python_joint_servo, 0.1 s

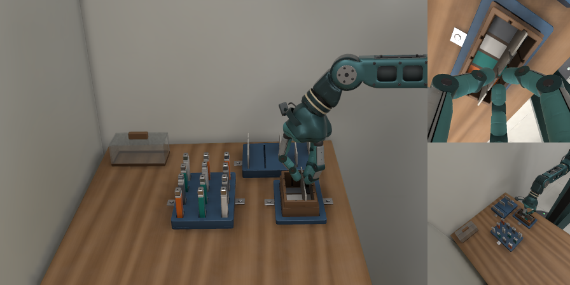R joints -35 -13 100 10 -46 165, 315 184 70, 3 4 -100, -70 -71 -4, 12, tips 0 -15 153, 12 7 152, -12 7 152. Torso joints 831. Base. Camera -398 1017 686, 69 -57 -44, -66 -75 -6
arm.servo_j([-0.609, -0.222, 1.748, 0.182, -0.802, 2.882])
arm.gripper.move(0.012)
arm.move_thumb(0.000, -0.015, 0.153)
arm.move_index(0.012, 0.007, 0.152)
arm.move_middle(-0.012, 0.007, 0.152)
torso.move(0.831)
base.move(0.000, 0.000, 0.000)

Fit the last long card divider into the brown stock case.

arm.servo_j([-0.580, -0.207, 1.773, 0.200, -0.848, 2.855])
arm.move_thumb(0.000, -0.014, 0.152)
arm.move_index(0.013, 0.007, 0.153)
arm.move_middle(-0.013, 0.007, 0.152)
